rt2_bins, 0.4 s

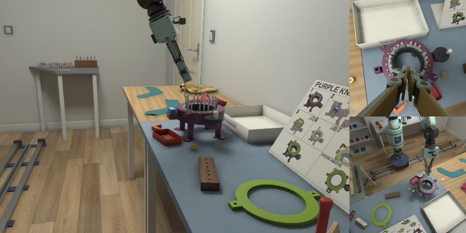R 1056 -51 1000, 41 -16 -90, -37 -93 0, 2. Camera 707 -1201 1177, 25 93 -28, 97 -25 2

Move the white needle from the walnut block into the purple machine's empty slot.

0 128 128 106 128 128 128 254
